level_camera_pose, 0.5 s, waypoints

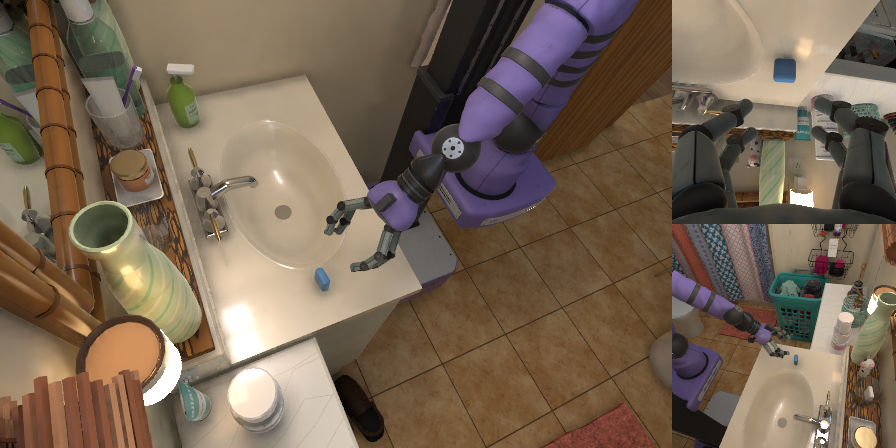R 93 649 330, -59 72 -36, 57 5 -82, 65, tips 18 -41 147, 18 41 147, -18 40 147, -18 -41 147. Camera 1629, 9 86 50, 99 -11 0
R523662332441572464557505418065t500500500i500500500m500500500r500500500

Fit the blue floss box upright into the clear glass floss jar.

R517675331439570462552500415066t500499500
